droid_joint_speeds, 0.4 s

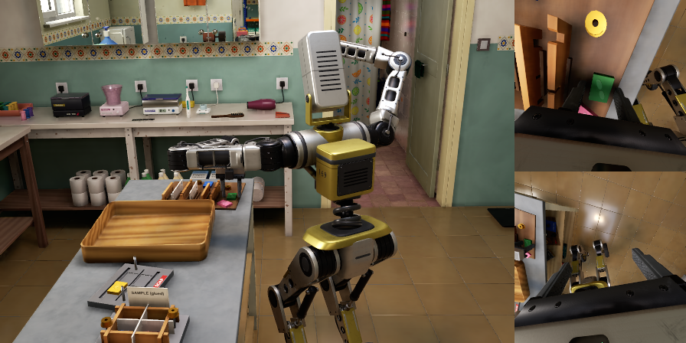R joints 155 38 -121 96 -41 101 -131, 356 -190 364, 0 0 -100, 0 -100 0, 110. L joints 84 60 -93 121 -97 85 31, 371 230 25, 0 0 -100, -51 -86 0, 51. Torso joints 308. Base. Camera -1394 946 831, 85 -40 -35, -44 -90 -3

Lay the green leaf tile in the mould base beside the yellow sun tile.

[0.00, 0.00, 0.00, 0.00, 0.00, 0.00, 0.00, 0.00, 0.00, 0.00, 0.00, 0.00, 0.00, 0.00, 0.00, 0.74, 0.000, 0.000, 0.000, 0.000]
